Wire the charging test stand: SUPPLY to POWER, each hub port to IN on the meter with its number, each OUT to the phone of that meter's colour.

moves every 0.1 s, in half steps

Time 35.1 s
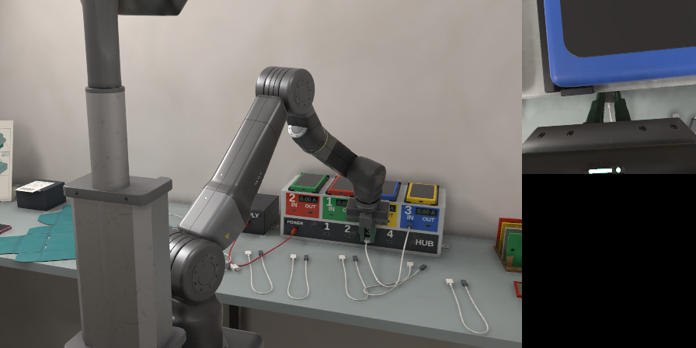C515 R577648625513592537595500468015e512535560

R499498496
hold
hold
R498498499501500498510
R498498499500500500505
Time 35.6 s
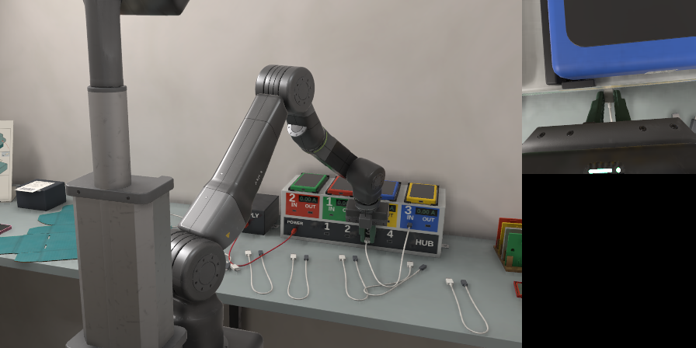C515 R577648625514591539595499468015e512534560

hold
hold
hold
hold
R497496497
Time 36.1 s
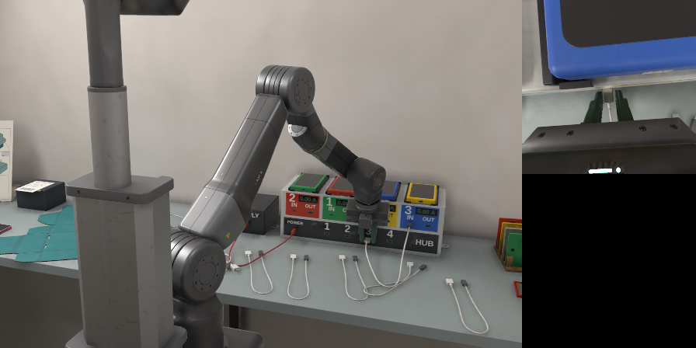C515 R577648625513591539595500468020e512534560

R496486493
R493472488
R481458478501496498500
R467452470501494498500
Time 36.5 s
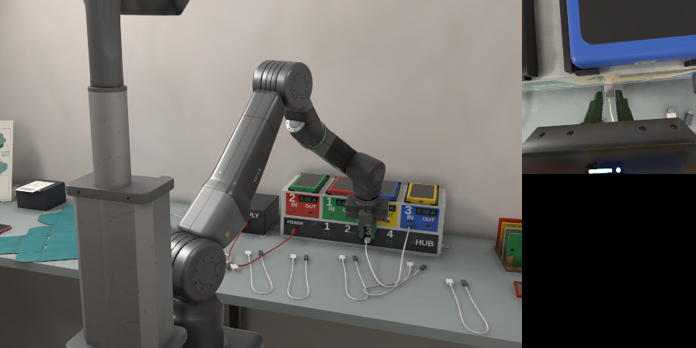C515 R575643622513591539595499469020e510530556

R446466464502492501500
R427488464502490501500
R414506465500488500500
R406514465500486500500
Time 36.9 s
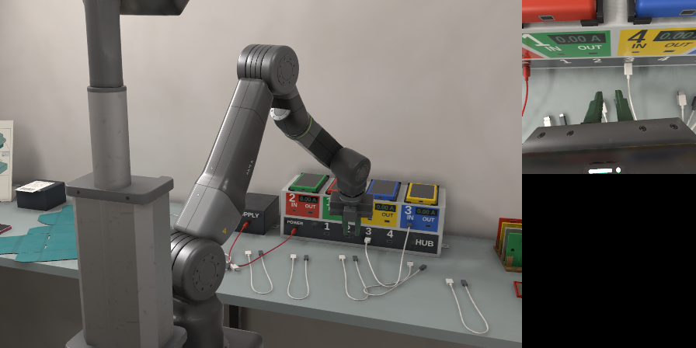C515 R561640615511591541597499476020e501522550

R402518464500486500500
R402518464500486500500
R412516466500486500500
R425512470502488501500
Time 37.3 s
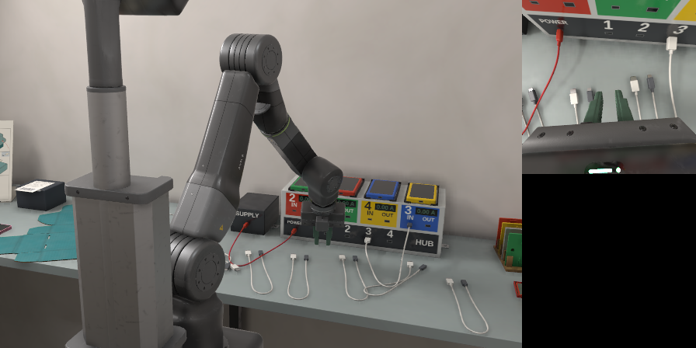C515 R540644608507591542599499486020e493517546

R444510478501492502500
R463506485499494502500
R481502493
R493500496
